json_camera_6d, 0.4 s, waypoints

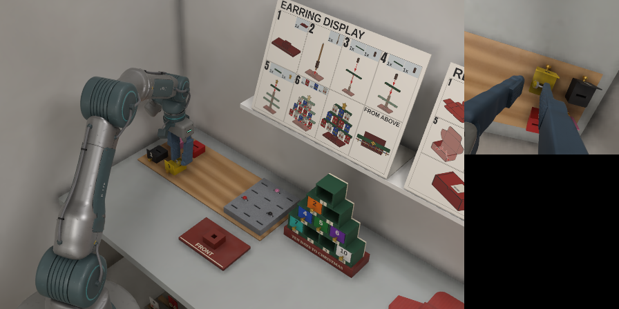R -170 4 1964, -1 79 61, -73 -43 54, 32. Base. Camera 1277, 0 -78 -62
{"arm": {"position": [-0.170, 0.004, 1.964], "rotation": [-0.686, 0.443, -0.577, -0.727, -0.427, 0.537], "gripper": 0.032}, "base": [0.000, 0.000, 0.000]}

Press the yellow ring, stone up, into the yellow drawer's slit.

{"arm": {"position": [-0.174, 0.006, 1.969], "rotation": [-0.686, 0.442, -0.578, -0.728, -0.426, 0.538], "gripper": 0.032}, "base": [0.000, 0.000, 0.000]}
